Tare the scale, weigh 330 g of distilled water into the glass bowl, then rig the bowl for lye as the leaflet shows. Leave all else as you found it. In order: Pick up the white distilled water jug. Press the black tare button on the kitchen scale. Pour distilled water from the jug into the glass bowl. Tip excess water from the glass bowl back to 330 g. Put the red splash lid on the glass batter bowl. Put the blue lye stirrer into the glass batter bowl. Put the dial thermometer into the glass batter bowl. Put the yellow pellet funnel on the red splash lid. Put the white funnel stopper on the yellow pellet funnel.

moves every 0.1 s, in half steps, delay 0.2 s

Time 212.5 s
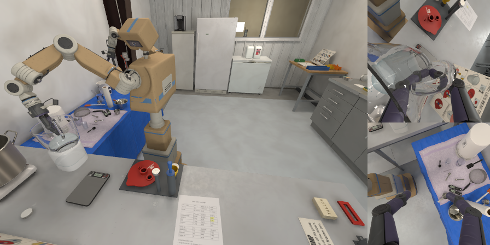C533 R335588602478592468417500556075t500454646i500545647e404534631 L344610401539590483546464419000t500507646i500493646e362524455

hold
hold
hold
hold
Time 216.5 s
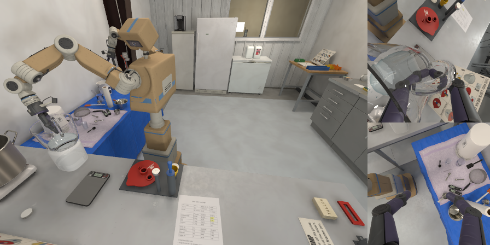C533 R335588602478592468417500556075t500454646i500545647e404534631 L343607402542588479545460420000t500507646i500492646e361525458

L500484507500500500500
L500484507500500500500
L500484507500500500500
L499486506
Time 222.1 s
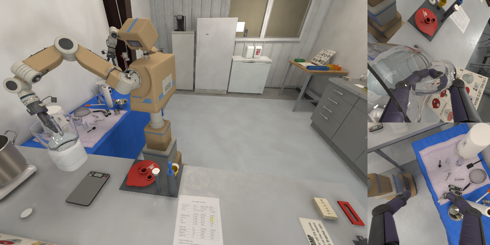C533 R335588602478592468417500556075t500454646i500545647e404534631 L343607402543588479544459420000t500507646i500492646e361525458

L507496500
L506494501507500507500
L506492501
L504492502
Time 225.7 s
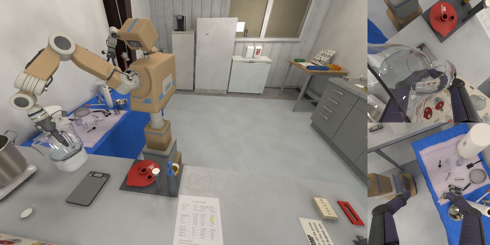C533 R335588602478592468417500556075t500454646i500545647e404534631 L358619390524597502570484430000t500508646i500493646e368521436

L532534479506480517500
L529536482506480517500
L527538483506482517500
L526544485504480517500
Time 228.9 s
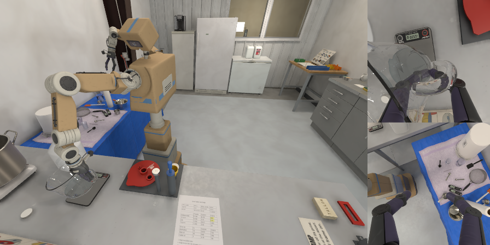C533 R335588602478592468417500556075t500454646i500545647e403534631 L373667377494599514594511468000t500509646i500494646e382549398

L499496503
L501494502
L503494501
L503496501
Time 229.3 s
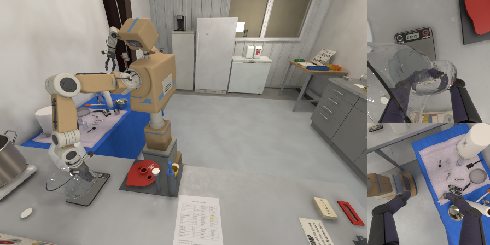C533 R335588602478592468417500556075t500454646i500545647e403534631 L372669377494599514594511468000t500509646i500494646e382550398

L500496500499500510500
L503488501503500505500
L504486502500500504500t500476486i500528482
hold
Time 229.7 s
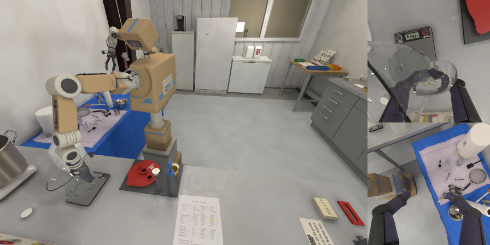C533 R335588602478592468417500556075t500454646i500545647e403534631 L372670377493599514594512468000t500509646i500494646e383551397

hold
hold
hold
L503490501499500510500
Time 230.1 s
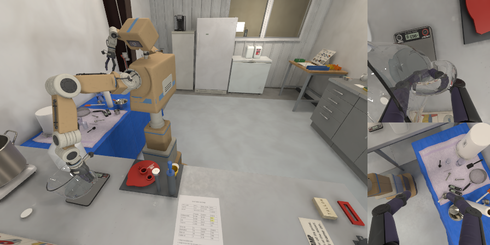C533 R335588602478592468417500556075t500454646i500545647e403534631 L372669377493599514594511468000t500509646i500494646e383550398

L503490501498500511500
L504492502499500513500
L506494501
L509498503501500513500
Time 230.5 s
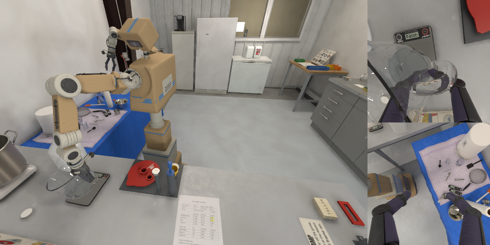C533 R335588602478592468417500556075t500454646i500545647e403534631 L373670377492599513594512468000t500509646i500494646e383550398

L513500501501500516500
L514502503500500519500
L514504500500500519500
L514506500500500519500
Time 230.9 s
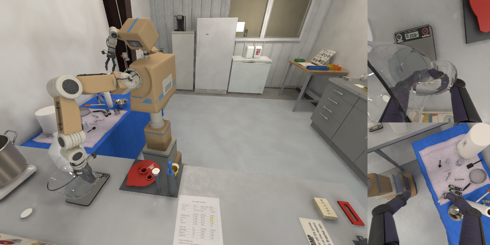C533 R335588602478592468417500556075t500454646i500545647e403534631 L374671377487598513593517468000t500509646i500494646e385552396

L514508500499500517500
L514508503499500517500
L514508503501500516500
L513508501501500516500
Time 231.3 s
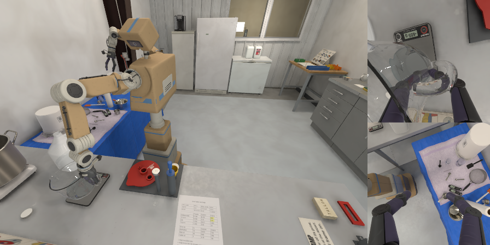C533 R335588602478592468417500556075t500454646i500545647e403534631 L376674377478597512591525468000t500509646i500494646e388555393

L511512502501500516500
L511512502500500514500
L511510502500500512500
L508506502499500510500t500475485
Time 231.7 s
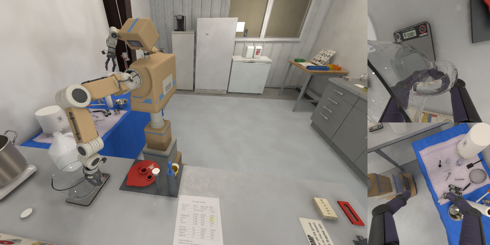C533 R335588602478592468417500556075t500454646i500545647e403534631 L378677377468594512588534468000t500508646i500493646e392561391

L507502503501500509500
L506500501t500476486
L506498501499500503500
hold
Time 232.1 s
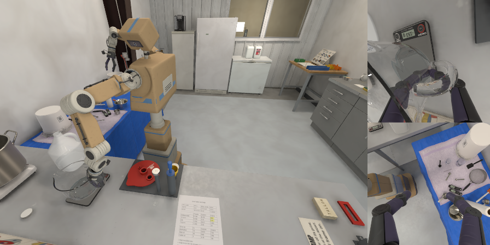C533 R335588602478592468417500556075t500454646i500545647e403534631 L379679377462592513586540468000t500508646i500493646e395565389

hold
hold
L503492501500500507500
hold
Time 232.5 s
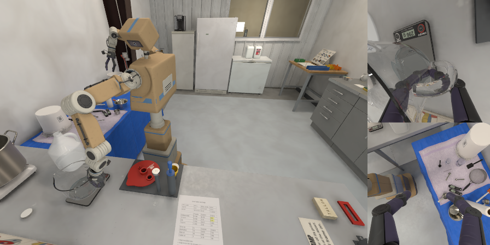C533 R335588602478592468417500556075t500454646i500545647e403534631 L379680377462592512586540468000t500508645i500493646e396566389

L503494501500500504500
hold
L504492502500500507500
hold
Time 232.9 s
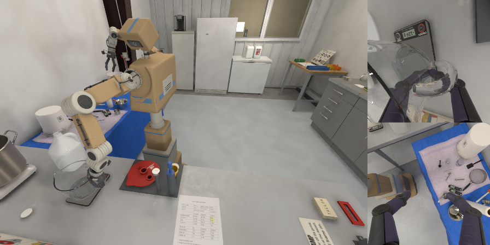C533 R335588602478592468417500556075t500454646i500545647e403534631 L379679377461591513585541468000t500508646i500493646e396566389

hold
hold
L501496502499500498500t500483491i500521489
Lt500495498i500506497
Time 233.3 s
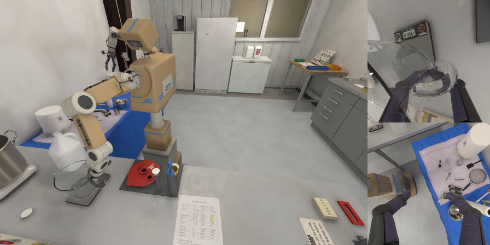C533 R335588602478592468417500556075t500454646i500545647e403534631 L379679377460591513585542468000t500508646i500493646e396566389

Lt500501500i500499500
Lt500503500i500497500
Lt500505500i500495500
Lt500517500i500483500
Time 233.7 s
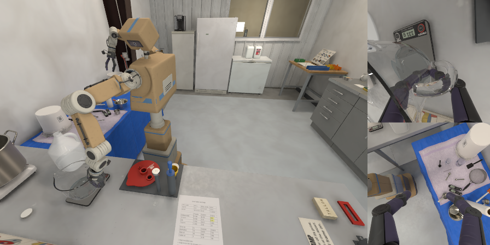C533 R335588602478592468417500556075t500454646i500545647e403534631 L379679377461591512586540468001t500509646i500492647e396565389

Li500481500
Lt500509500i500482499
Li500494500
Li500501500
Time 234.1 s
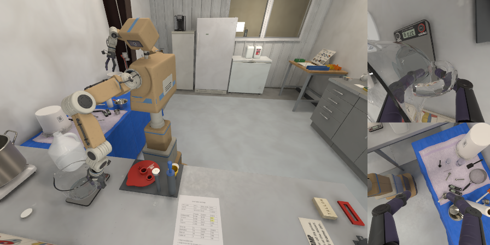C533 R335588602478592468417500556075t500454646i500545647e403534631 L379679377461591512585541468030t500524646i500478647e396566389

Li500504501
hold
Li500502500
hold
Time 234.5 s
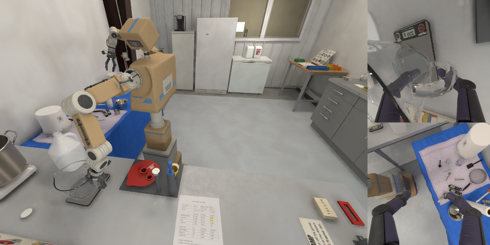C533 R335588602478592468417500556075t500454646i500545647e403534630 L379679377460591512585541468037t500526646i500473647e396566389

hold
L504498502500500496500
L504498502500500493500
L501496502500500493500
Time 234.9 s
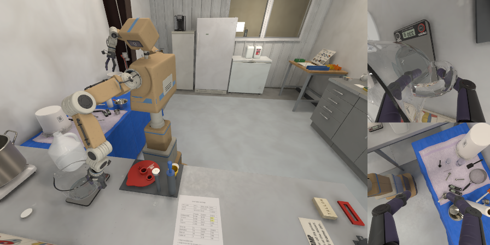C533 R335588602478592468417500556075t500454646i500545647e403534630 L379679377460591512585541468035t500526646i500475647e396566389

L501492502500498493500
L501490502
L501490502500498496500
L503492501
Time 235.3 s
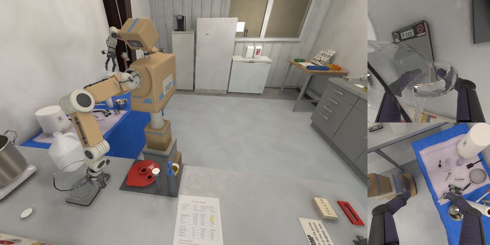C533 R335588602478592468417500556075t500454646i500545647e403534630 L379679377465593512587537469035t500526646i500475647e394564390

L503492501501500497500
hold
hold
hold
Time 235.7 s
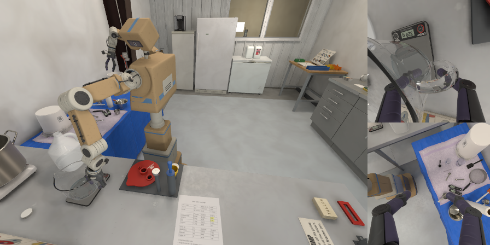C533 R335588602478592468417500556075t500454646i500545647e403534631 L379678377467594512589535469035t500526646i500475647e393562390

hold
hold
hold
hold
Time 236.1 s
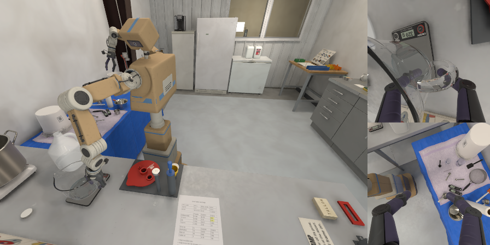C533 R335588602478592468417500556075t500454646i500545647e403534631 L379678377468594512589535469035t500526646i500475647e393562390

L503492501t500507500i500493500
L503486501t500519500i500481500
L504478500498498501500t500520500i500480500
L504472500499498503500
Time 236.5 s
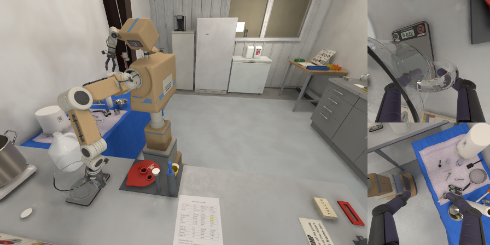C533 R335588602478592468417500556075t500454646i500545647e403534631 L379678377468594512589535469038t500527646i500473647e393562390

L506466498
L507460500
L509452499
L509446499i500499500
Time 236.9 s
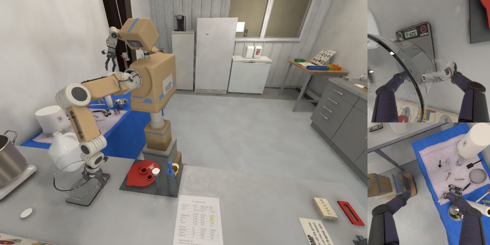C533 R335588602478592468417500556075t500454646i500545647e403534631 L380673376467594511589535470076t500547646i500454647e392559391

L509434499
L507420500
L503410508495498496500
L498408516490496488500
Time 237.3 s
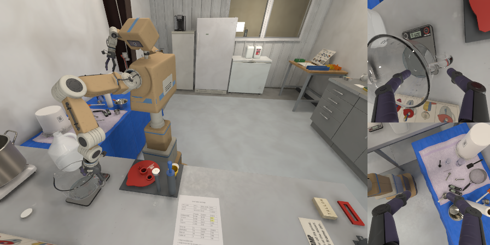C533 R335588602478592468417500556075t500454646i500545647e403534631 L381662376467594511589535470077t500547646i500453647e389551394

L489414526484496479500
L481426536481496474500
L477442541479498471500
L478454543480500470500
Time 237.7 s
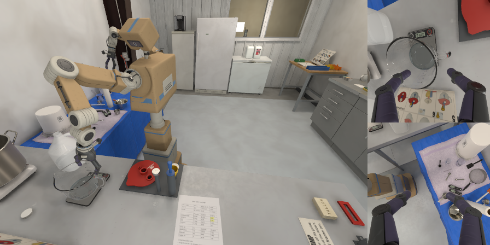C533 R335588602478592468417500556075t500454646i500545647e403534630 L380644378474596503592526470078t500547646i500453647e379536406

L484468534485502476500
L494480523490502485500
hold
L502496503
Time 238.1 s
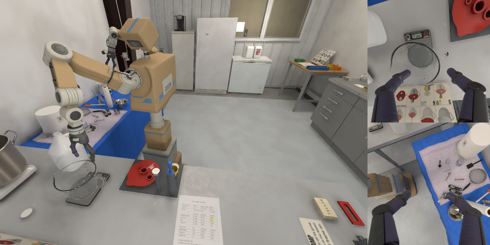C533 R335588602478592468417500556075t500454646i500545647e403534630 L376635386492599489595504468078t500547646i500453647e365528430

hold
hold
hold
L504496502 B495495502
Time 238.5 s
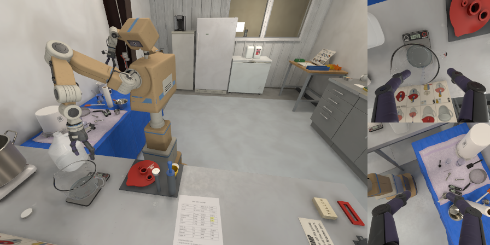C533 R335588602478592468417500556075t500454646i500545647e403534631 L376634387495599488595501468078t500547646i500453647e364528433

B487487507
L509494503500500500500 B478477512
B471470515
B465464518
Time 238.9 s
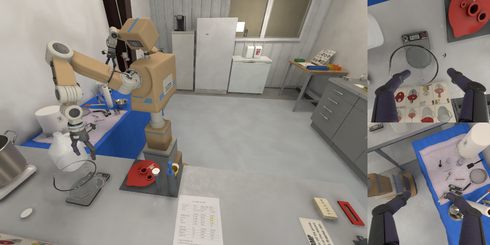C533 R336588602479592468417501556075t500454646i500545647e406534632 L379635387496599488595500469078t500547646i500453647e367528435

B461459521
B460458521
B462460520
L497500499 B464463519
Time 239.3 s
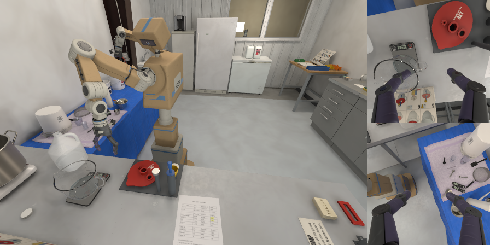C533 R351588608480592466414500551075t500454646i500545647e417534641 L404634396496599488596500473078t500547646i500453647e389528441

B471470515
B479479510
B488487506
hold
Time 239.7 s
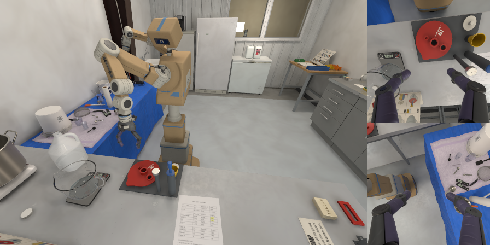C533 R365588614482592465412500547075t500454646i500545647e428534649 L429634405497599487598501479078t500547646i500453647e411528449

hold
hold
hold
hold
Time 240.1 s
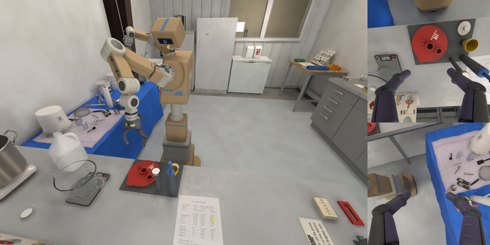C533 R366588615482592465411500546075t500454646i500545647e430534651 L433634407497599487598500480078t500547646i500453647e415528452

hold
hold
hold
hold
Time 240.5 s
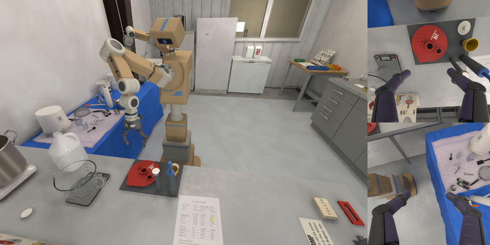C533 R367588615482592465411500546075t500454646i500545647e431534652 L433634407497599487598500480078t500547646i500453647e415528451

hold
L504498503
R505508502e497510495 L504506503e481528507
R504520503e497524495 L504518503e467558509
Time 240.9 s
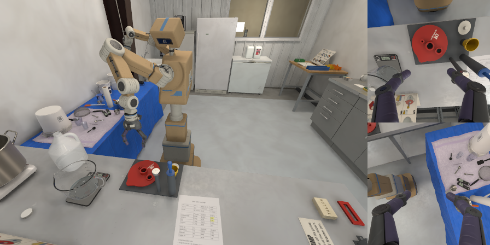C533 R367588615482592465411500546075t500454646i500545647e431534652 L433634406497599487598500479078t500547646i500453647e415528451

R504530503e497532495 L503526501e465572510
R503522501e497524495 L501520502e473562509
R505508502 Le480540505
hold
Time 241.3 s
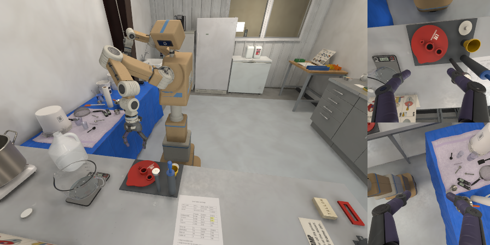C533 R367592615482592465411500546075t500454646i500545647e431538652 L433638407497599487598500480078t500547646i500453647e410538453

hold
hold
hold
L504508500497496499500
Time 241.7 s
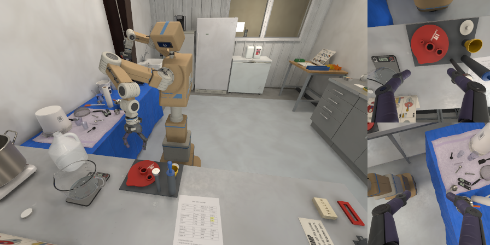C533 R367593615482592465411500546075t500454646i500545647e431539652 L433639407497599487598500480078t500547646i500453647e408542453

L506524499493490499500
L507554505488486499500
L504580513484482499500
L504594518482484500500
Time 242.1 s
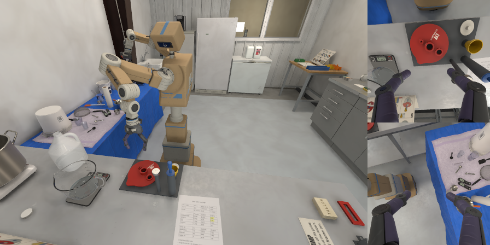C533 R367593615482592465411500546075t500454646i500545647e431539652 L433642406498599485598499483078t500547646i500453647e407544453

L502596519483488502500
L506598517486492503500
L509594514487496504500
L509568509489498505500
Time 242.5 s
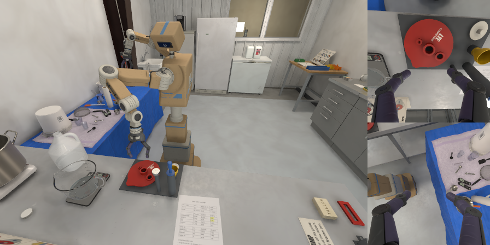C533 R367593615482592465411500546075t500454646i500545647e431539652 L433661409500597475600498493078t500547646i500453647e401560455

L509546505493498503500
L506520504496500502500
L504504503
hold
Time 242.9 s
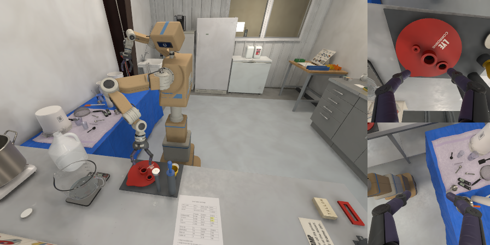C533 R367593615482592465411500546075t500454646i500545647e431539652 L435676410499595468600500496078t500547646i500453647e398577456

hold
L502506499t500496500i500505500
L502518499
L504536498t500496500i500505500
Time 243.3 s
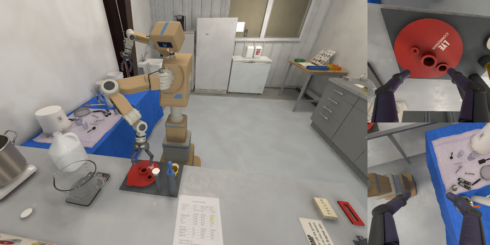C533 R367593615482592465411500546075t500454646i500545647e431539652 L435677410499594467600500496078t500547646i500453647e398578456

L505548496498500501500t500496500i500505500
L505546496t500496500i500505500
L503538496t500496500i500505500
L502526499t500495500i500505500
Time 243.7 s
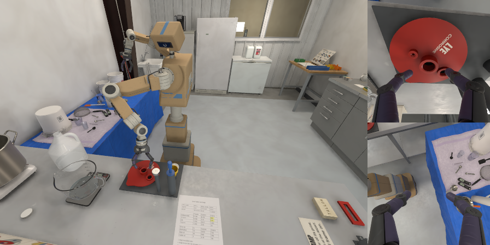C533 R367593615482592465411500546075t500454646i500545647e431539652 L435685409498594467600500496067t500542646i500459647e399584457

L502516499t500495500i500505500
Lt500495500i500505500
Lt500495500
Lt500495500
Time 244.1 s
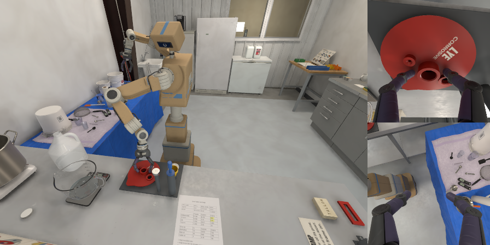C533 R367593615482592465411500546075t500454646i500545647e431539652 L435691408498594466600500496058t500538646i500463646e400590457

Lt500495500i500505500
Lt500495500
Lt500494500
Li500500501
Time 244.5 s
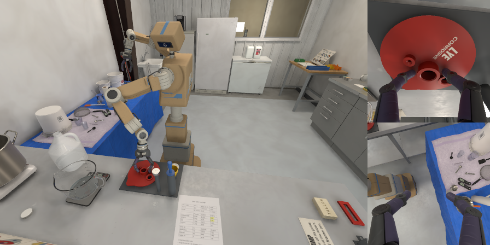C533 R367593615482592465411500546075t500454646i500545647e431539652 L435690409498594466600500496055t500536646i500464647e400590457

Lt500494499
L500506500t500494499
Lt500494500i500499500
Lt500499500i500499500
